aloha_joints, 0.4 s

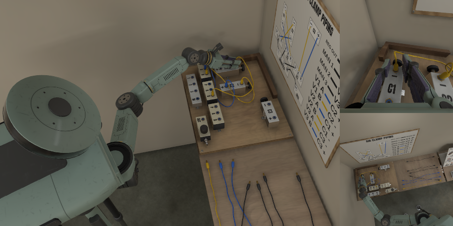R joints -70 78 74 67 87 43 22, 940 355 97, 86 -15 -50, -16 -99 3, 30. Torso joints 617. Base. Camera 244 -646 1326, 19 58 -80, 88 -45 -12
[-1.220, 1.356, 1.285, 1.170, 1.513, 0.742, 0.386, 0.25, 0.617, 0.000, 0.000, 0.000]

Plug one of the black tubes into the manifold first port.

[-1.315, 1.386, 1.280, 1.316, 1.499, 0.802, 0.336, 0.25, 0.617, 0.000, 0.000, 0.000]
